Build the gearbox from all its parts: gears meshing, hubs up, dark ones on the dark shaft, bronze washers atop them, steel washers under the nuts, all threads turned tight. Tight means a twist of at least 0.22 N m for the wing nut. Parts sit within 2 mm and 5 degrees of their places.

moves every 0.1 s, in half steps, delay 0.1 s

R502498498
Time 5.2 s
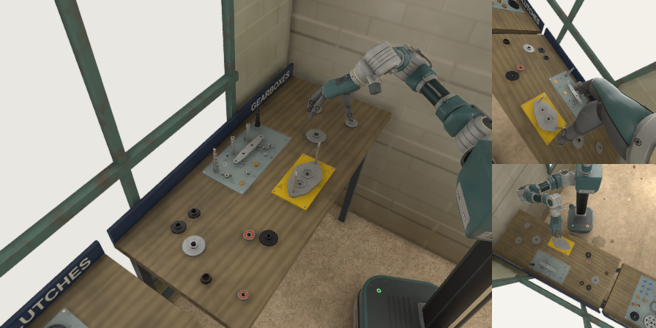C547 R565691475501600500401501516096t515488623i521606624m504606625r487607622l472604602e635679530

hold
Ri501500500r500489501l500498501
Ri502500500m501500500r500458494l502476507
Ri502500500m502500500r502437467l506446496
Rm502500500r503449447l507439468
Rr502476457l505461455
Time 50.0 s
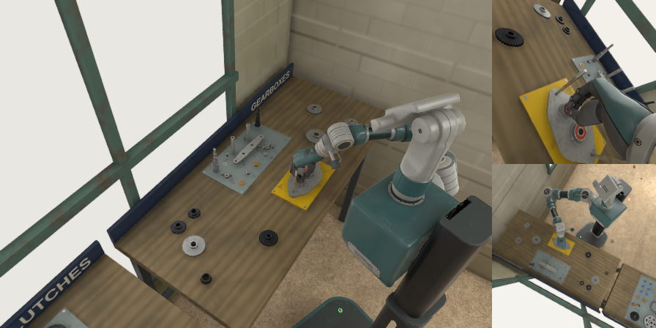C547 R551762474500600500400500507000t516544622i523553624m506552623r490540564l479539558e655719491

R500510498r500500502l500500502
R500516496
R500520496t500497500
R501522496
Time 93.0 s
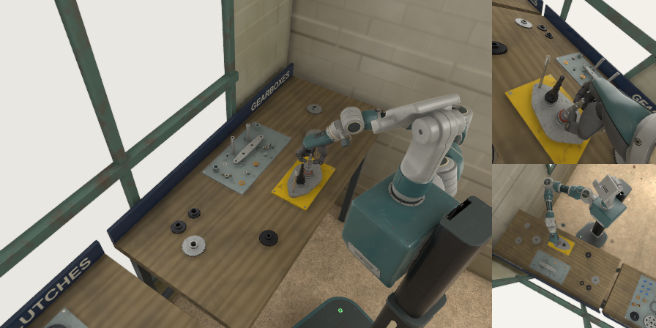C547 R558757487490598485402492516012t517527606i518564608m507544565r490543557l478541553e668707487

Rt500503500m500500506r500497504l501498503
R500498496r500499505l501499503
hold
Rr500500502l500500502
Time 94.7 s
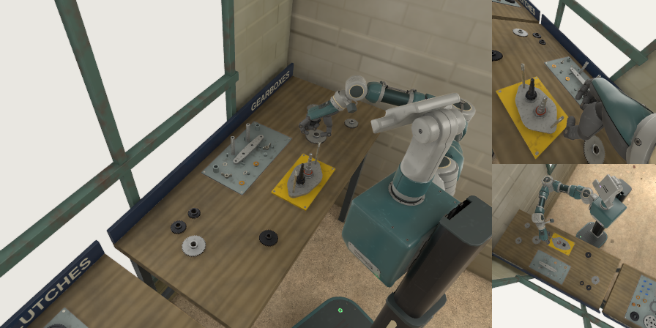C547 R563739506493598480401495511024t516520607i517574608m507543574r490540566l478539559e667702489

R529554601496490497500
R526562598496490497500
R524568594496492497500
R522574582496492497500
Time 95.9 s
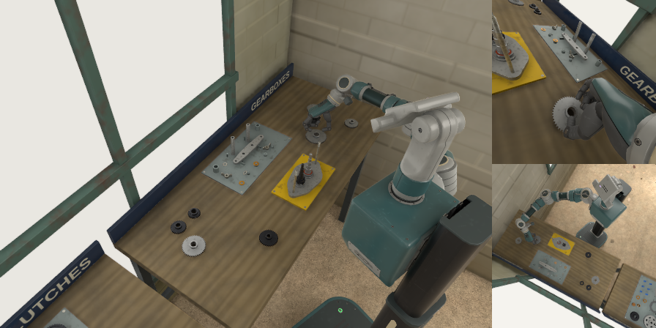C547 R573768542500596472400500498024t516520607i517574608m507543574r490540566l478539559e647714495

hold
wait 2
R502514498
R502528498
R500534498
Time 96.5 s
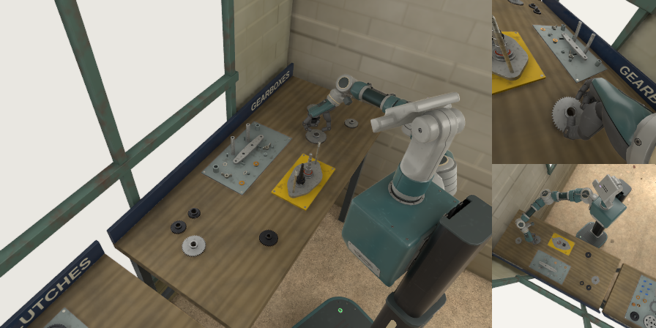C547 R572769542500596472400500499024t516520607i517574608m507543574r490540566l478539559e647714495

R500526496
R500516496
hold
hold
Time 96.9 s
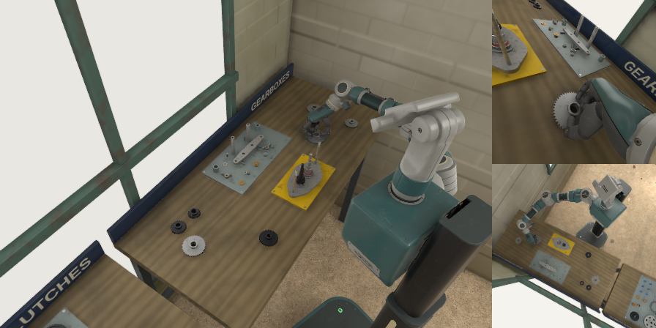C547 R573775542500596472400500498024t516520607i517574608m507543574r490540566l478539559e646717494

hold
Rt501505500i500495500
hold
Rt501505500i501495500
Ri501495500
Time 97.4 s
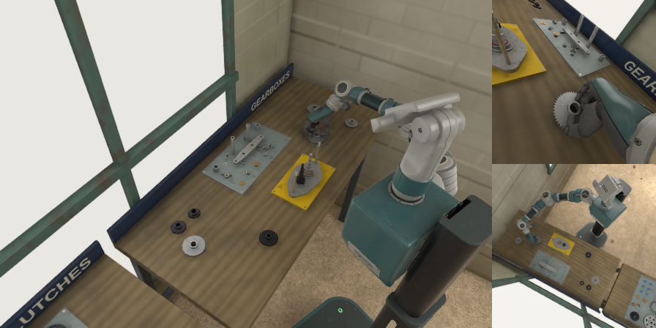C547 R573775542500596472400500499019t517523607i517570608m507543574r490540566l478539559e645717494

Rt499497500i500495500
Ri500495500
Rt500501499i500498499
Rt500508498i501494497m500500497r500500498l500501499
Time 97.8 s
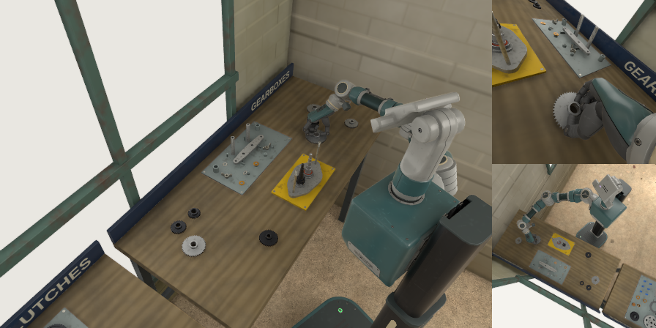C547 R572775542500596472400500498018t517522607i517565608m507543574r490540566l478539559e645717494

Rt501509498i501494497r500500497l501501497
Ri501494497m500500497
Rt501508498i502491497m500500497r500500497l501501497
Rm500500497r500500497
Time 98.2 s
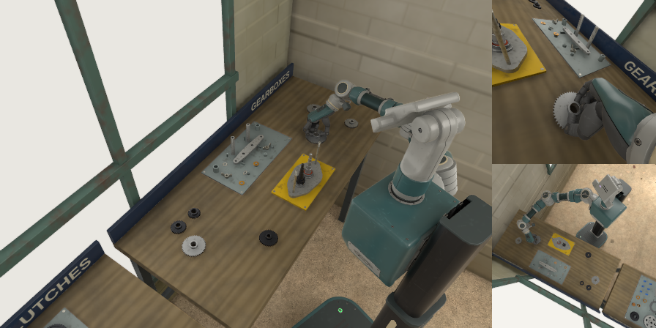C547 R573775542500596472400500498014t517525607i517565608m507543571r490540563l479540556e645717494

Rt500507497m500500497l500500498
Ri501491496m500500497r500500497l500500498
hold
Rm500500497r500501497l500501498
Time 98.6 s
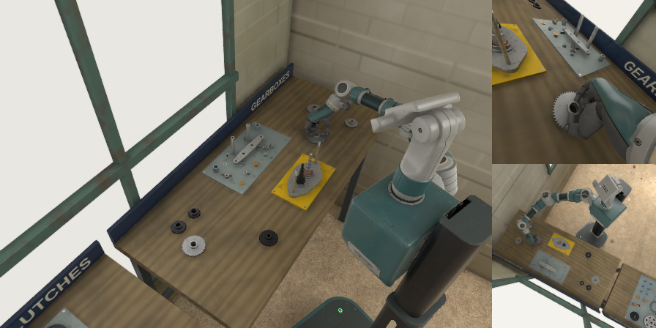C547 R572775542500596472400500499014t518526607i518565608m507544567r490540560l479540554e645717494

R500498498
R500496498m500500497l500501498
R500488498m500501498r499501498
R500476496500498500500e499488504
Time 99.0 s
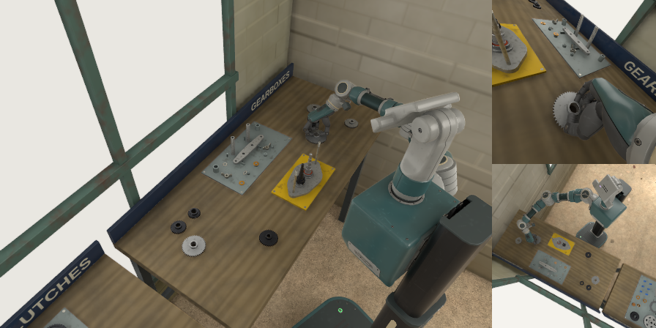C547 R573775542500596472400500499014t518526607i517565608m507544564r490541557l478541552e645717495

R500458496500496500500t500508496i502490495m500501499r499501499e500480504
R499440492500492500500t499509496i502488494r500502499e497474508
R496416482500486500500t500510495i503487493e499468508
R490400471500482500500t500512495i503486493
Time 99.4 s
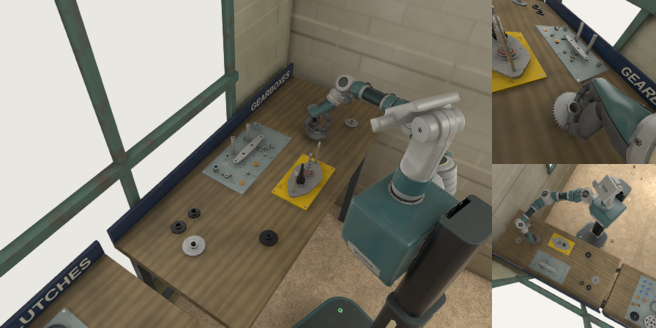C547 R573766541501596472400500495014t517526607i517566608m507545563r490543556l478541551e646713495

R486396455500480500500t500513494i503485492
R485404441500478500500
R481414428500478500500
R478424418500478500500
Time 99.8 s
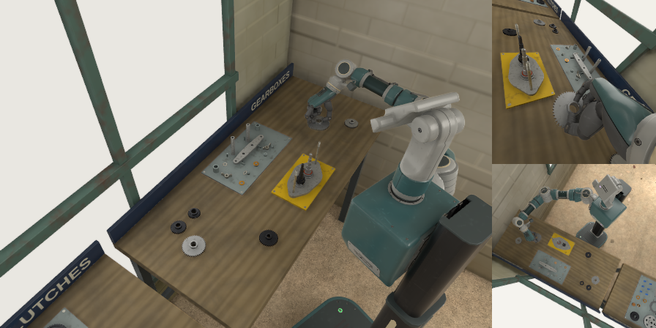C547 R570747532506596473402500480014t517526607i518566609m507545563r490543556l478541551e648707496

R475436408500480500500e512482499
R474446401500480500500e510486499
R473460395500478500500e506490499
R473472393498478500500e500498500
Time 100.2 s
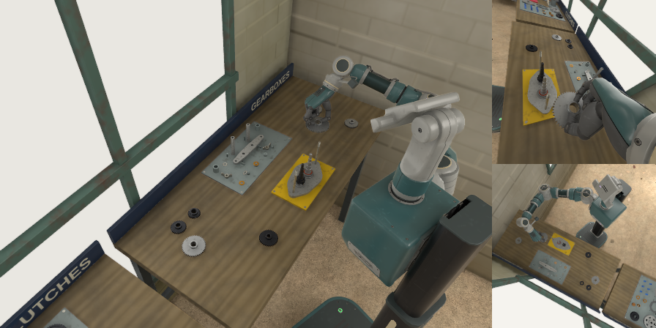C547 R565735514509596474406500467014t517526607i518566609m507545563r490543556l478541551e651703496

R471486393498480500500e496502500
R471500395498480500500e488504503
R475520408500480500500
R481532428500484500500
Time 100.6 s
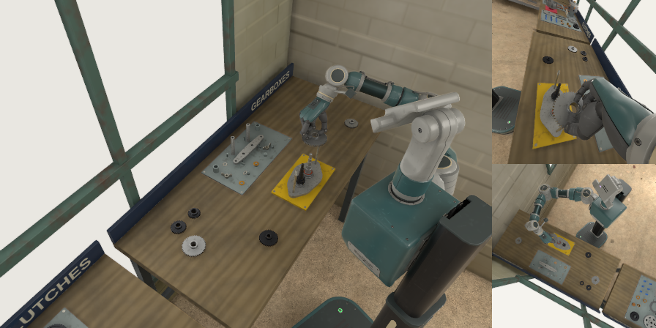C547 R560734494513596476412500453014t517526607i518566609m507545563r490543556l478541551e650703496

R489536457498490500500
R496528480498494500500
R499516494
hold
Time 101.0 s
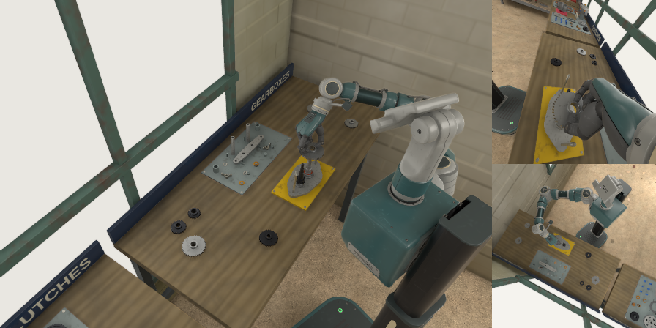C547 R558741486515596476415500447014t517526607i518566609m507545563r490543556l478541551e648706496

hold
R500496498
hold
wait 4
R498508498502496500500
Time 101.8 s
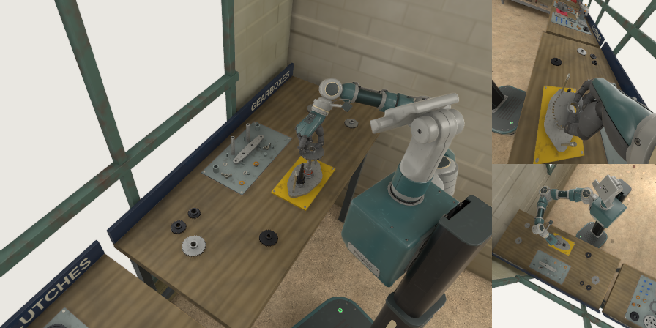C547 R558741486515596476415500447014t517526607i518566609m507545563r490543556l478541551e648707496

R498520498502492500500
R498538498500492500500
R500548498
R500558498
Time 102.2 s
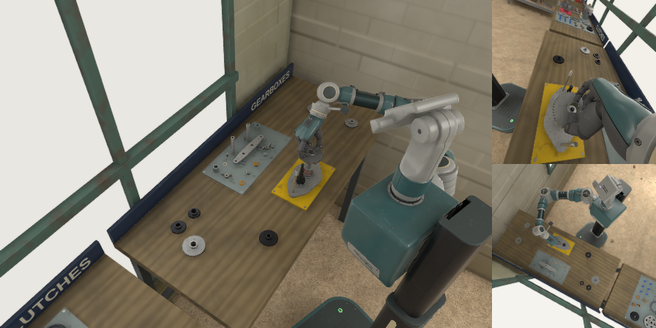C547 R558746487516596477417500444014t517526607i518566609m507545563r490543556l478541551e647708496

R501560496
R500556496
R500548498
R500538498e498506498
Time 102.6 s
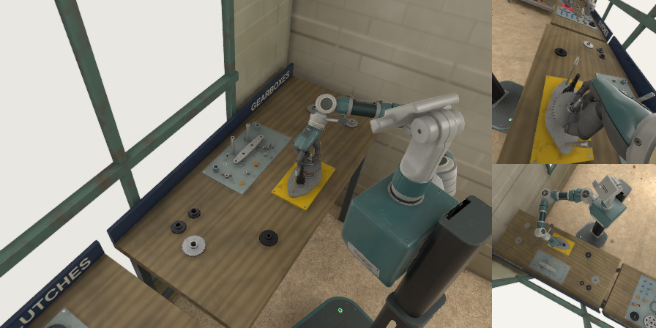C547 R558758486516596477418500443014t517526607i518566609m507545563r490543556l478541551e648713495

R500530498e500504498
R500522498
R500518496
R500508498
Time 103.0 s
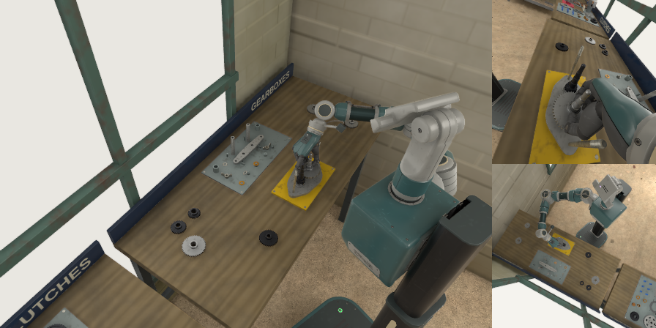C547 R558765486516596477417500444014t517526607i518566609m507545563r490543556l478541551e647715494

R500502498
hold
hold
R500500496t500507497i500492496
Rt499500500i500499500
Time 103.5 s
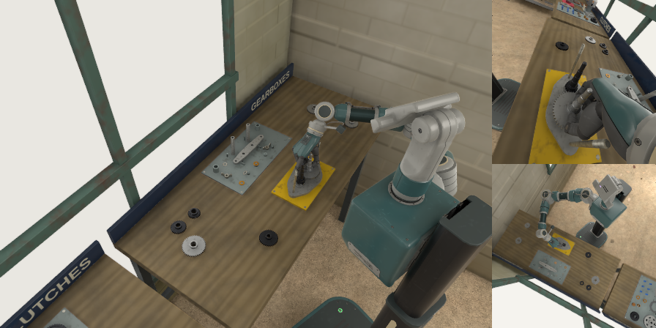C547 R558766486515596477417500444014t517526607i518566609m507545563r490543556l478541551e647715494

Rt500499500i500501500
R500500498t500498500i501502500
Rt499497500i500502500
Rt499497500i500503500
Rt499493501i499507500m500499504r500498504l500500502
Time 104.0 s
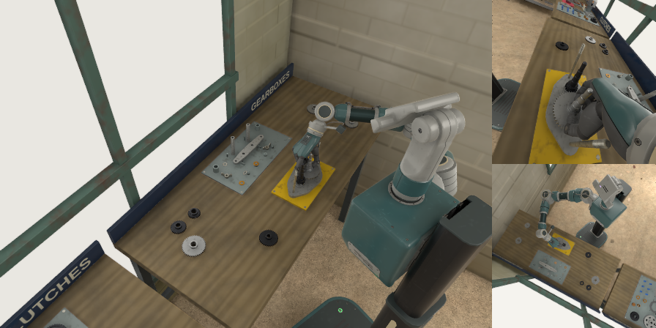C547 R558766486515596477417500444017t517524607i518568609m507545563r490543556l478541551e647716494

Rt499494500i499505499m500499506l500499503
Rt499495499i499503499m500500507r500498507l501498506
Rm500500506r500500504
R500492498m500500505r500500504l500500503
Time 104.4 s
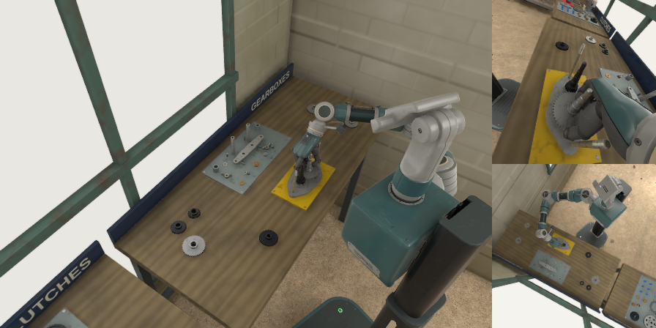C547 R558766486516596477417500444026t516518607i517573608m507544568r490541560l478540554e647715494

R500476498t501500499r500500502l500500502
R500450498t501501500m499500502r500500502l500500502
R500420496t502501500r500500502
R495404495500502500500t501501500m500500501
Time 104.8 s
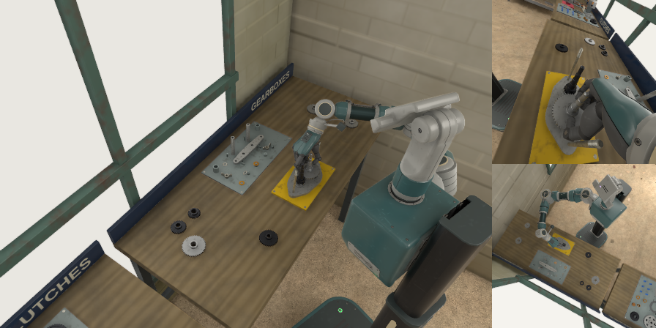C547 R558761486516596477418500443026t517518606i517573608m506544573r490541564l478539558e648714495

R491406493500506500500t500502500r500499501l500500501
R470430486500512500500t499502500e483470510
R440456473500522500500e467484510
R412480460502528498500e449494512
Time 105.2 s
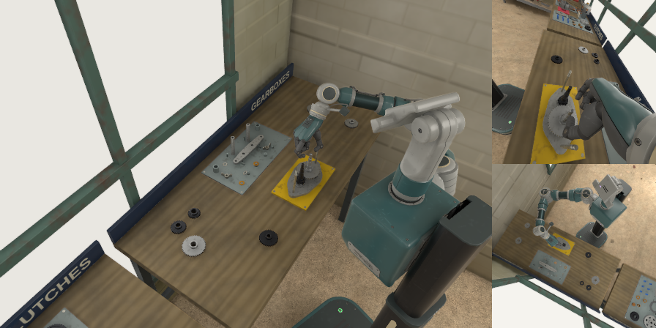C547 R556744486514596476415500447024t517519606i517573608m506544574r490540566l478539559e647708496

R400496454502532500500e441500511
R395506453502534500500
R395512453500534502500
R395516453500534502500
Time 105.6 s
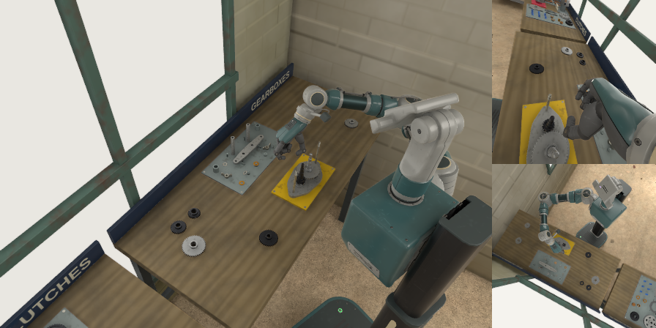C547 R537742478510596475406501466024t517520606i517573608m506544574r490540566l478539560e635707499

R395520453502534502500
R395520453502536502500
R397524452502536500500e414500491
R397526452502536500500e409500485
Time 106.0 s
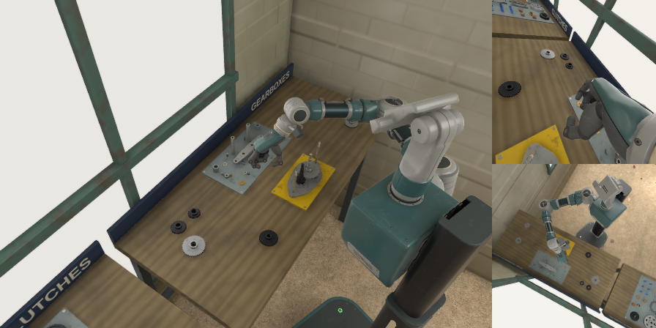C547 R516746469504596473401501488024t517520606i517573608m506544574r490540566l478539560e618708499

R398526454502534502500e407502479
R398528454502534502500
R398530454502536502500
R398532454504536500500
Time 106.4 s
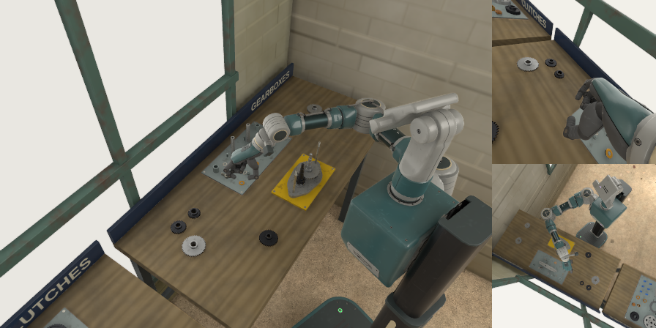C547 R495751460498596473401501512024t517520606i517573608m506544574r490540566l478539560e600708495

R400534454504536501500
R400536454502534502500
R402540454502534502500e402518427
R406542459502534500500e408512423
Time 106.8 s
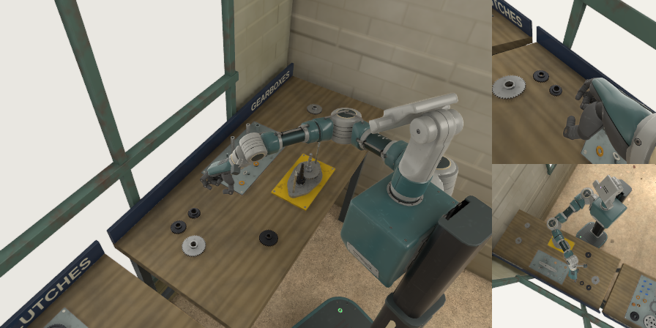C547 R475757451492597476406501535024t517520606i517573608m506544574r490540566l478539560e580712485

R417542464504532500500
R440540473502524500500
R468532484502514502500
R489524495502508502500
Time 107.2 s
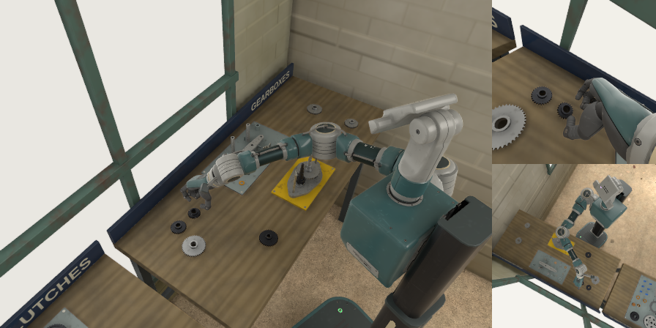C547 R458765444488597479415501553024t517520606i517573608m506544574r490540566l478539560e564714470

hold
hold
R502500500500500500500
hold
hold
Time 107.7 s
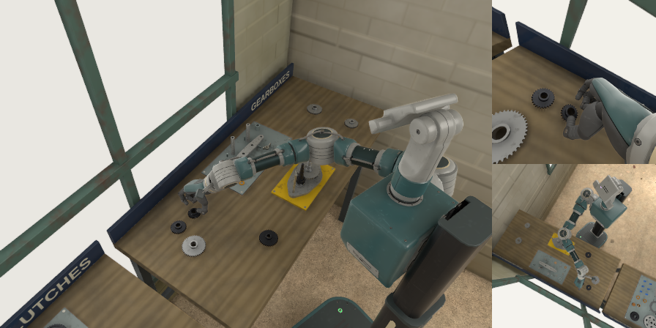C547 R456768443487597480417500556024t517520606i517573608m506544574r490540566l478539560e562716468

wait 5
R502500502
hold
hold
hold
R504514498
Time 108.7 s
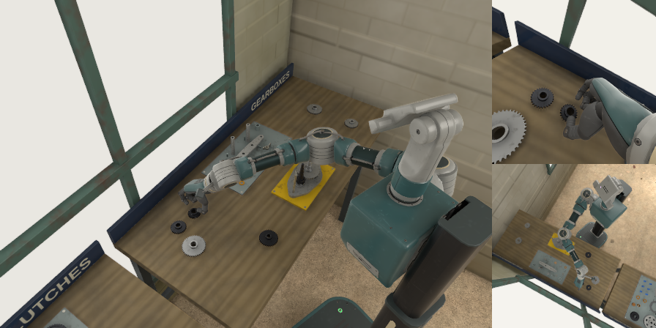C547 R456768444487597480417500556024t517520606i517573608m506544574r490540566l478539560e563716468

R504528498
R504534500
R502524500
R502514498
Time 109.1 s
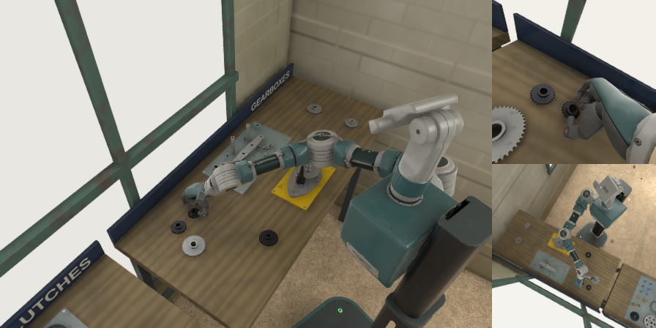C547 R457773444487597480417500556024t517520606i517573608m506544574r490540566l478539560e563718467

hold
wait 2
Rt500504500i500495500
hold
Ri500495500
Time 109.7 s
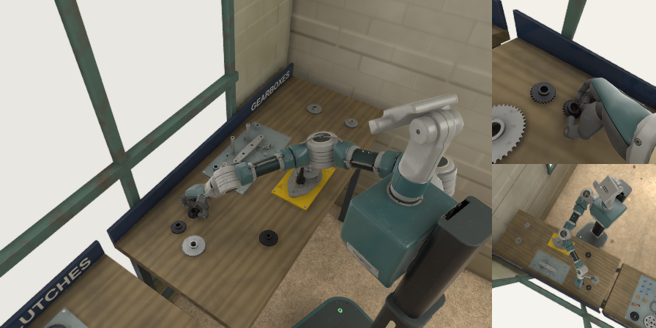C547 R457775444487597480417500556023t517520606i517573608m506544574r490540566l478539560e563720467

Rt500503500i500495500
Ri501495500
Rt501502500i501495500
Rt501503500i500499500
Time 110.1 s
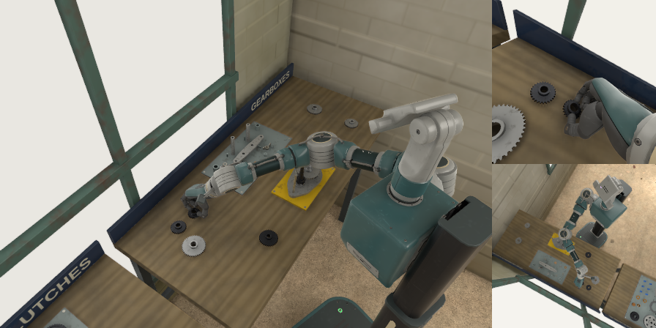C547 R457775444487597480417500556015t517525606i517566608m506544574r490540566l478539560e563720467

Rt500501499i500498499
Rt500504498i501495497m500500497r500500498l501500498
Rt500507497i501492496r500500497
Rm500500497r500500497l501500497
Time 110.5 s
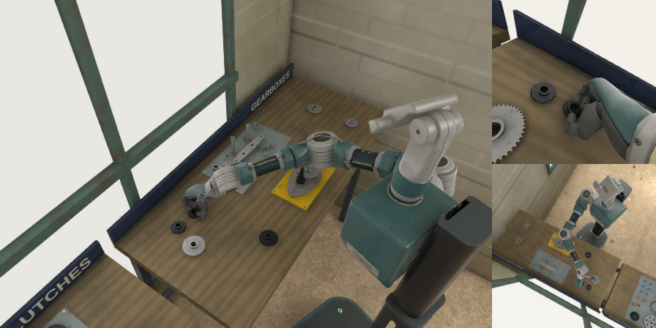C547 R457775444487597480417500556013t517526606i518564608m506544574r490540566l479539559e563720467

Rt501508497i502490496m500500497r500500497
Rm500500497r500500497l501500498
Rm500500497r500500497l500500498
Rt500507497m500500497r500500497l500500498
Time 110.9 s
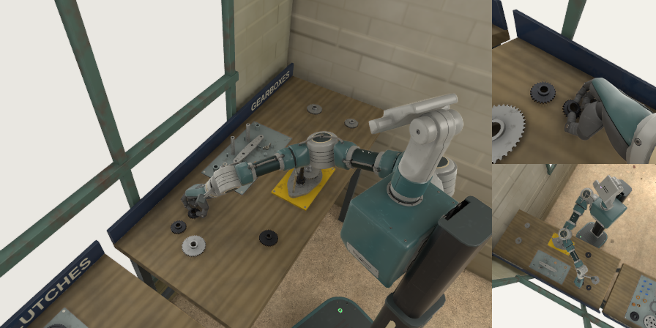C547 R457775444487597480417500556012t518528606i518564608m507544569r490540562l479539556e563720467

R502498498
R502486498m500500497r500501497l500501498
R504472500500498500500
R521450505500494500500m500500497l500501498e518472530
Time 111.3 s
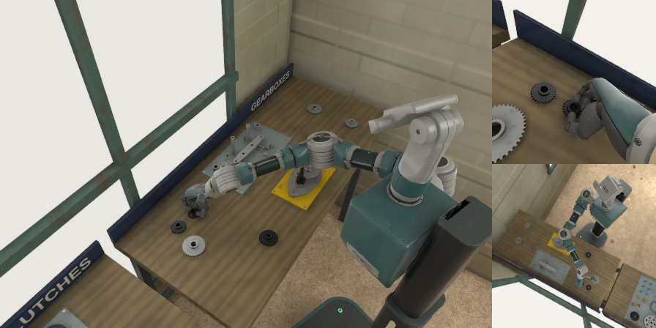C547 R457774444487597480417500556012t518528607i518564608m507544566r490540559l479540554e563719467

R544438513500488500500e537466552
R567432524500484500500m500501498r499501499l500501499e555466568
R584438528500482500500e569472572
R593444531500482500500
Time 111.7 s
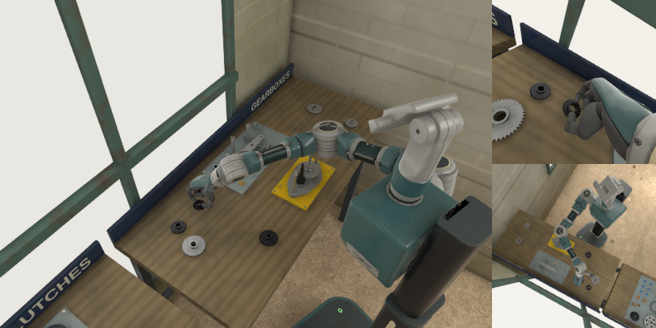C547 R464763446488597479413500550012t518528607i518564608m507544563r490541557l478541552e569713476

R596446530500480500500r500502499l500501499
R598452530498480498500
R598456530500480498500
R598460530500482498500e596476546
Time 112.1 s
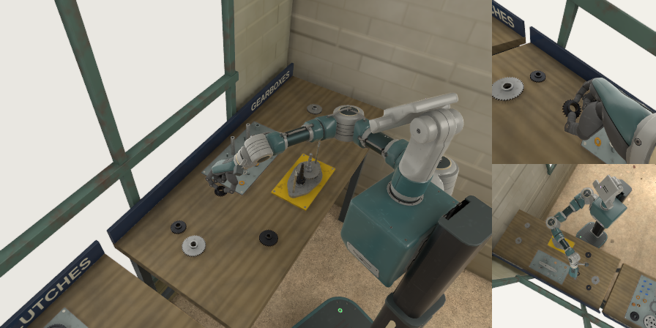C547 R483753453490597478408500539012t518528607i518564608m507545562r490543556l478542551e587709489

R601462532500482498500e598472540
R601462532498480498500
R601464532500480500500
R601468532500480500500
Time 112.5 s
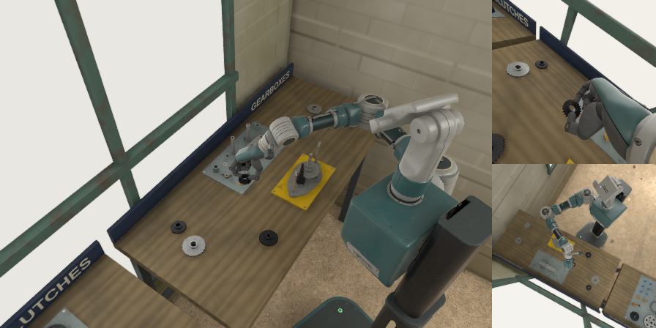C547 R503745459494597477404500527012t518528607i518564608m507545562r490543556l478542551e606704497

R603470532500480498500
R603472532498480498500
R603476532500482498500e608488497
R605482533500482498500e614486490
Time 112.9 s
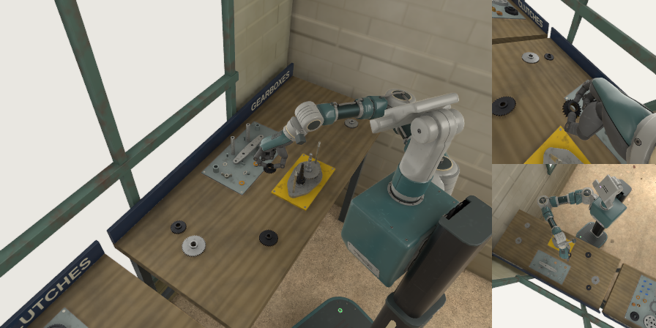C547 R524739466496597476401500514012t518528607i518564608m507545562r490543556l478542551e628702500

R603488532500482498500
R592502529500482500500
R575514523500484500500
R546522514
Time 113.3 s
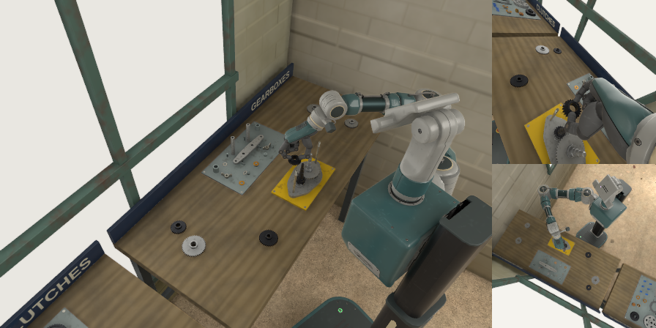C547 R544737472499597476400500502012t518528607i518564608m507545562r490543556l478542551e649700497

R521522505500494498500
R504516500
R500506498
hold
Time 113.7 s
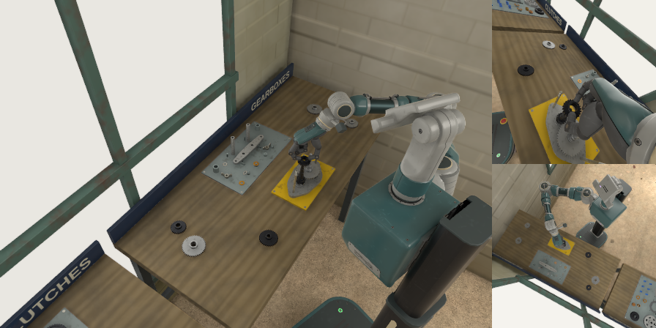C547 R550741475501597476400500496012t518528607i518564608m507545562r490543556l478542551e655702494

hold
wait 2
R498498496
hold
hold
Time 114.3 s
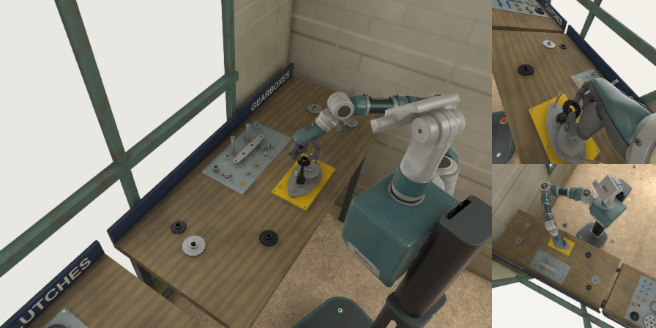C547 R550741475501597476400500496012t518528607i518564608m507545562r490543556l478542551e655702494

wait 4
R498510498
R498526498
R498544498
R500554498
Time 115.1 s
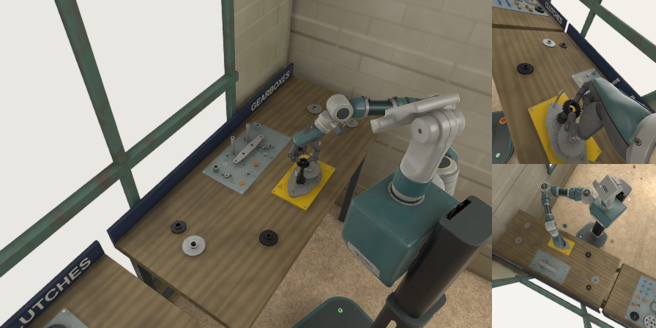C547 R550744475501597476400500496012t518528607i518564608m507545562r490543556l478542551e655703494

R500560498
R500558498
R500548496e504510498
R500536496
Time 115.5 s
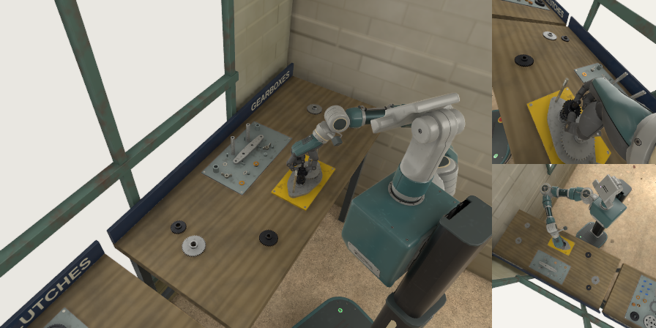C547 R550756475501597475400500496012t518528607i518564608m507545562r490543556l478542551e655708494

R500526498
R500522498
R500512498
hold
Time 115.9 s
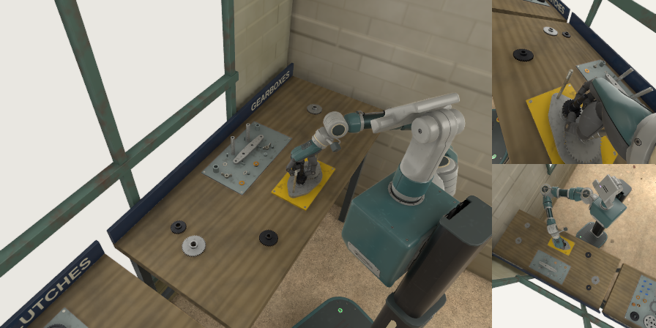C547 R550761475501597475400500496012t518528607i518564608m507545562r490543556l478542551e655709493

hold
Rt500504498i501495498
Rt500500501i500499500
Rt500499500i500501500
Rt500498500i500502500
Rt500497500i500502500
Rt500497500i500503500
Rt499493500i499507499m500499504r500498504l501498502
Rt499495499m500499506r500499503l500499502
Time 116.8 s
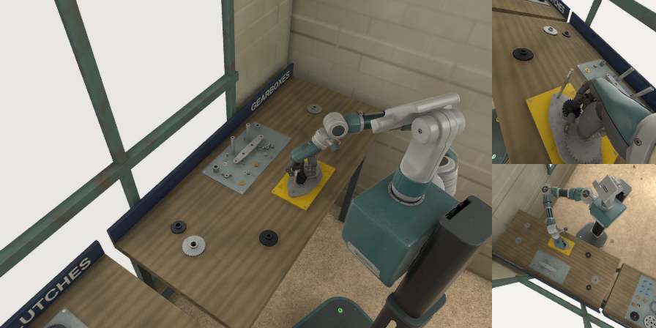C547 R550761475501597476400500496017t518525607i518567608m507545562r490543556l478542551e655709493

Ri499504500m500500506r500498507l500499504
Rt499500500i499501500m500500506l500499503
R500492496m500500506r500500504l501498505
R500478496t500501500r500500502l501499504
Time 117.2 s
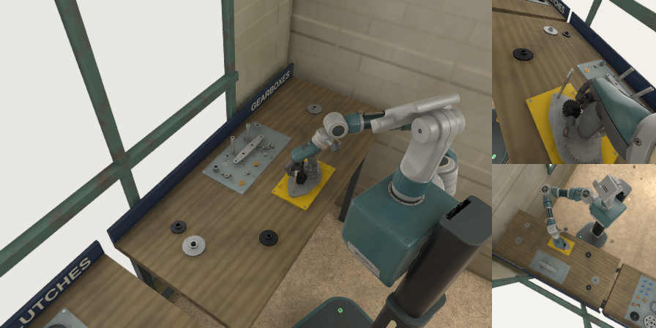C547 R550761475501597476400500496024t517520606i517573608m507544569r490541562l478541555e655709493

R500452498r500500502l501499504
R500424498l500500502
R493408493r500500502l500500501
R480414484
